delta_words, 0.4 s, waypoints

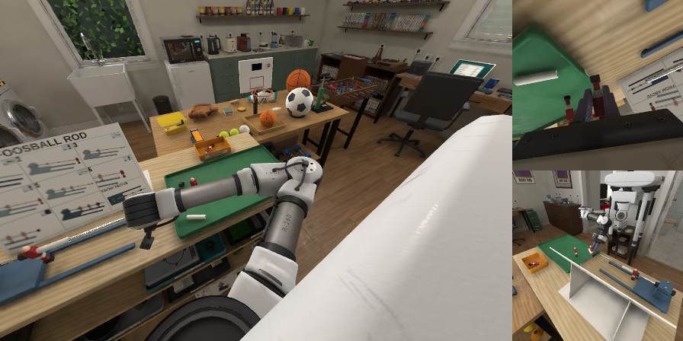R -306 478 329, -31 77 56, -94 -18 -29, 19. Base. Camera 554, 0 68 73, 100 0 0

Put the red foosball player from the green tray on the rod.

R left 39 down 9 near 22 tipaway 12 ccw 11 tipright 6 close 19 B500500500
